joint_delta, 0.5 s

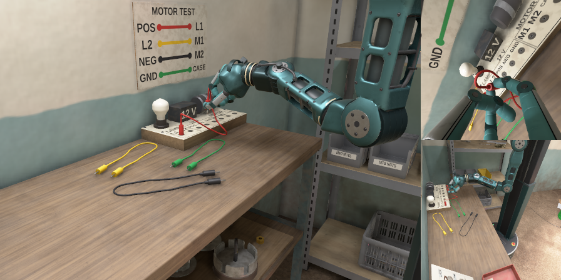R joints 45 -5 111 -120 29 -56, 479 -262 123, 73 -26 -64, -60 22 -77, 21, tips 0 29 105, 12 7 150, -11 6 150. Torso joints 735. Base. Camera 206 673 359, 26 -90 -34, -96 -28 1

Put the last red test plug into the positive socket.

R481555397547465439485t500500500i481489487m518489487 B500500500
